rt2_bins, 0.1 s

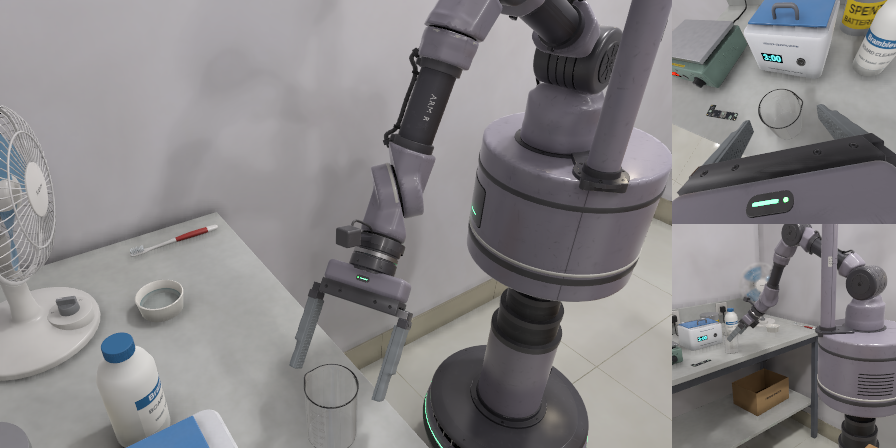R 354 545 888, 19 67 -72, 96 -26 0, 110. Camera 257 1013 1433, 17 -82 -54, -98 -20 -1

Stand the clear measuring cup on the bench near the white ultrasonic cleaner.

0 125 117 141 128 128 128 1
